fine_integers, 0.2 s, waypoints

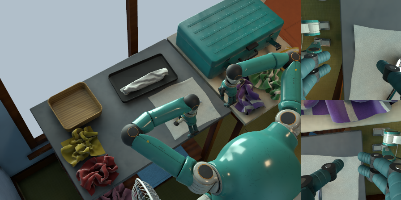R 398 -167 875, -3 0 -100, -100 2 3, 22, tips 0 -20 146, 12 19 147, -12 19 147. L 378 83 861, -2 0 -100, 100 -1 -2, 73, tips 0 50 146, 12 -40 147, -12 -40 147. Base. Camera -213 702 2466, 43 -29 -85, -53 -85 2
39821,-16728,87490,21902,-22268,-363,2161,0,-1998,14569,1151,1882,14653,-1152,1865,14664,37775,8274,86075,-22233,-21959,279,7328,0,5007,14568,1152,-4016,14683,-1151,-4048,14685,0,0,0

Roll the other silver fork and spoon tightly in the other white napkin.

39714,-15741,87238,21916,-22268,-371,2157,0,-1976,14575,1152,1897,14694,-1152,1869,14705,38226,9005,85980,-22238,-21961,260,5491,0,4096,14566,1152,-2817,14684,-1152,-2843,14686,23,13,0
